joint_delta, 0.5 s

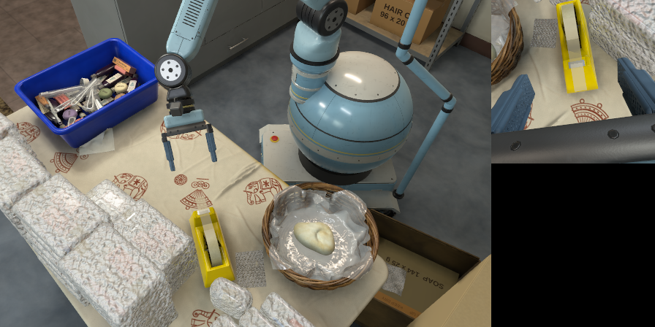R joints -34 34 20 100 55 33 78, 552 649 224, -20 69 -69, 96 28 0, 94. Camera 427 1258 1003, -1 -61 -79, -100 0 1

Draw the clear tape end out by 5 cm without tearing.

done
